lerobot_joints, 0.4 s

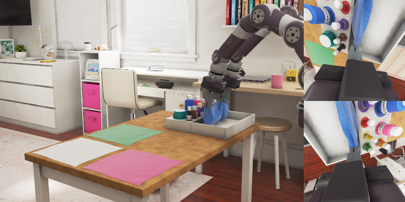R joints -13 30 20 85 -6 30 -72, 548 -93 121, 26 0 -97, 97 0 26, 2. L joints -15 28 26 81 -8 30 -68, 547 72 123, 27 0 -96, -96 0 -27, 2. Torso joints 589. Base. Camera -250 1541 465, 59 -78 -19, -80 -60 -2
{"right_j1.pos": -12.6, "right_j2.pos": 30.4, "right_j3.pos": 20.2, "right_j4.pos": 85.3, "right_j5.pos": -6.5, "right_j6.pos": 29.5, "right_j7.pos": -72.2, "right_grip.pos": 2, "left_j1.pos": -15.3, "left_j2.pos": 27.6, "left_j3.pos": 25.6, "left_j4.pos": 81.2, "left_j5.pos": -7.8, "left_j6.pos": 30.3, "left_j7.pos": -68.4, "left_grip.pos": 2, "t1.pos": 589.0, "forward.pos": 0.0, "left.pos": 0.0, "turn_left.pos": 0.0}

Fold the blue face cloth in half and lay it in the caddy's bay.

{"right_j1.pos": -13.0, "right_j2.pos": 28.9, "right_j3.pos": 21.6, "right_j4.pos": 87.6, "right_j5.pos": -7.7, "right_j6.pos": 27.0, "right_j7.pos": -70.6, "right_grip.pos": 0, "left_j1.pos": -15.8, "left_j2.pos": 26.0, "left_j3.pos": 27.3, "left_j4.pos": 83.6, "left_j5.pos": -9.7, "left_j6.pos": 27.6, "left_j7.pos": -66.1, "left_grip.pos": 0, "t1.pos": 589.0, "forward.pos": 0.0, "left.pos": 0.1, "turn_left.pos": 0.0}
